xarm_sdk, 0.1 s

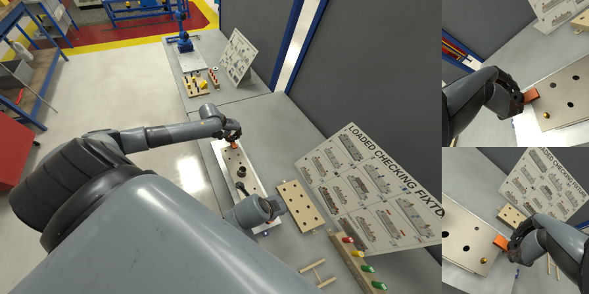R 321 -29 94, -1 0 -100, 80 -61 -1, 24, tips 17 27 123, 25 66 124, 6 69 125, -14 42 57. L 534 259 91, 0 1 -100, -87 50 1, 24, tips 17 -27 123, 26 -69 124, 6 -66 123, -13 -40 63. Base. Camera 108 41 729, 46 30 -83, 56 -83 0
right.set_servo_cartesian([321.4, -29.4, 94.5, -179.6, 0.1, 52.7])
right.set_gripper_position(210)
right.move_thumb(16.9, 27.2, 123.1)
right.move_index(25.2, 65.9, 124.1)
right.move_middle(5.6, 68.9, 124.6)
right.move_ring(-13.5, 42.4, 56.7)
left.set_servo_cartesian([533.7, 258.8, 91.0, 179.5, 0.4, -119.7])
left.set_gripper_position(209)
left.move_thumb(17.1, -27.3, 122.7)
left.move_index(25.5, -68.9, 124.1)
left.move_middle(5.6, -65.9, 123.1)
left.move_ring(-13.2, -40.3, 62.9)
base.move(0.0, 0.0, 0.0)

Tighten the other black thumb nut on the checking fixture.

right.set_servo_cartesian([320.7, -31.4, 95.2, -179.5, 0.4, 52.3])
right.set_gripper_position(82)
right.move_thumb(24.7, 54.0, 113.9)
right.move_index(24.4, 55.5, 120.9)
right.move_middle(5.6, 55.2, 119.5)
right.move_ring(-13.3, 42.0, 57.1)
left.set_servo_cartesian([534.5, 258.0, 92.0, 179.5, 0.1, -142.6])
left.set_gripper_position(71)
left.move_thumb(19.6, -52.6, 113.3)
left.move_index(24.5, -56.4, 120.5)
left.move_middle(5.6, -57.5, 119.4)
left.move_ring(-13.2, -40.3, 60.8)
base.move(0.0, -0.1, 0.0)
